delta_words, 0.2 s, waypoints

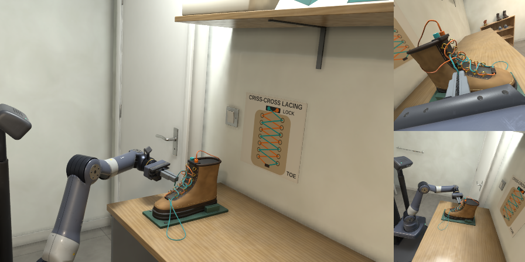R -60 514 1441, 80 16 -58, -59 5 -80, 4. Base. Camera 642, 1 21 98, 100 -6 0

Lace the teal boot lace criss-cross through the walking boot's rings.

R right 13 down 18 tipnear 1 tipright 1 open 2 B500500500
